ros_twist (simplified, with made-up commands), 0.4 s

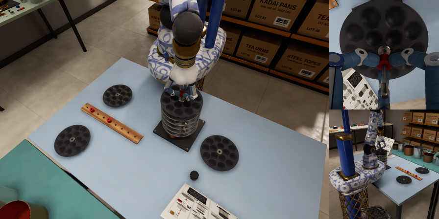R 345 206 1030, -1 0 -100, -64 77 0, 15, tips 0 -16 132, 14 8 132, -13 7 132. Base. Camera 721 378 1515, -48 -32 -82, -52 85 -3

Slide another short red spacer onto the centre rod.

twist: {linear: {x: 0.001, y: 0.000, z: -0.046}, angular: {x: 0.00, y: 0.00, z: 0.00}}
gripper: {position: 0.001}
thumb: {thumb_x: 0.000, thumb_y: 0.004, thumb_z: -0.002}
index: {index_x: -0.003, index_y: -0.002, index_z: -0.003}
middle: {middle_x: 0.002, middle_y: 0.000, middle_z: 0.000}
cmd_vel: {linear: {x: 0.000, y: 0.000}, angular: {z: 0.000}}
